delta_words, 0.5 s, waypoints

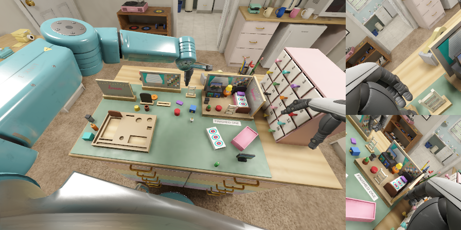R 377 326 195, 0 100 0, -10 0 100, 96, tips 15 -12 123, 21 106 124, 4 106 125. L 69 398 492, 2 100 -1, -11 0 -99, 15, tips 15 -32 125, 24 -62 125, 6 -62 125. Base. Head 14 54. Camera 523, 0 81 59, 100 0 0

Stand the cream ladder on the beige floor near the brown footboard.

R right 0 tipaway 0 L right 31 down 17 away 14 tipleft 1t500500500i500500500m500500500
